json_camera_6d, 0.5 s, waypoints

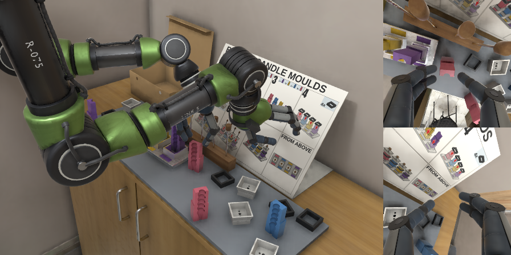R 213 15 897, 73 40 55, 68 -50 -53, 46, tips 0 -32 146, 12 31 147, -12 31 147. L 12 26 997, -2 84 54, 84 31 -45, 39, tips 0 29 145, 12 -27 147, -12 -27 147. Base. Camera 678, 3 -84 -54
{"right": {"position": [0.213, 0.015, 0.897], "rotation": [-0.063, -0.768, 0.638, 0.681, -0.500, -0.535], "gripper": 0.046, "thumb": [0.000, -0.032, 0.146], "index": [0.012, 0.031, 0.147], "middle": [-0.012, 0.031, 0.147]}, "left": {"position": [0.012, 0.026, 0.997], "rotation": [0.546, -0.442, 0.711, 0.837, 0.312, -0.449], "gripper": 0.039, "thumb": [0.000, 0.029, 0.145], "index": [0.012, -0.027, 0.147], "middle": [-0.012, -0.027, 0.147]}, "base": [0.000, 0.000, 0.000]}

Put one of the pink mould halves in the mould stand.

{"right": {"position": [0.213, 0.015, 0.897], "rotation": [-0.063, -0.767, 0.638, 0.681, -0.501, -0.534], "gripper": 0.046, "thumb": [0.000, -0.032, 0.146], "index": [0.012, 0.031, 0.147], "middle": [-0.012, 0.031, 0.147]}, "left": {"position": [0.012, 0.044, 1.009], "rotation": [0.546, -0.443, 0.711, 0.837, 0.311, -0.449], "gripper": 0.039, "thumb": [0.000, 0.028, 0.145], "index": [0.012, -0.027, 0.146], "middle": [-0.012, -0.027, 0.147]}, "base": [0.000, 0.000, 0.000]}
